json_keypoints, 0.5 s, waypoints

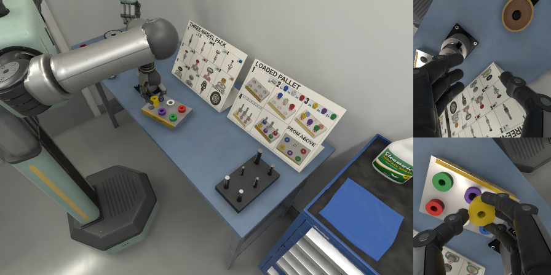R 417 -22 934, -1 -1 -100, -87 49 0, 32, tips 0 -26 145, 23 8 147, 0 24 147, -23 7 147. L 474 312 1126, -1 -1 -100, 63 78 -1, 50, tips 0 34 145, 23 -33 146, 0 -33 146, -23 -33 147. Base. Camera 261 -848 1667, 28 55 -78, 89 -45 0
{"right": {"points": [418.4, -21.1, 1054.4, 440.0, -35.0, 934.3, 394.5, -9.3, 934.5], "thumb": [0.0, -26.2, 144.7], "index": [23.0, 7.9, 147.1], "middle": [0.0, 23.9, 146.6], "ring": [-23.0, 6.9, 146.6]}, "left": {"points": [475.2, 312.6, 1245.8, 496.5, 338.9, 1125.5, 452.2, 284.6, 1126.2], "thumb": [0.0, 34.4, 144.8], "index": [23.0, -32.9, 146.4], "middle": [0.0, -33.3, 146.2], "ring": [-23.0, -32.6, 146.5]}, "base": [0.0, 0.0, 0.000]}

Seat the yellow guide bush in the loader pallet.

{"right": {"points": [402.0, 32.9, 1004.8, 419.2, 26.1, 884.8, 383.8, 39.9, 884.9], "thumb": [0.0, -8.1, 138.7], "index": [23.0, -2.1, 143.1], "middle": [0.0, 13.9, 143.5], "ring": [-23.0, -1.1, 143.5]}, "left": {"points": [475.2, 312.1, 1245.8, 496.1, 338.7, 1125.6, 452.8, 284.5, 1126.0], "thumb": [0.0, 34.1, 144.8], "index": [23.0, -32.1, 146.1], "middle": [0.0, -33.5, 146.1], "ring": [-23.0, -33.2, 146.6]}, "base": [-0.2, 0.1, 0.000]}
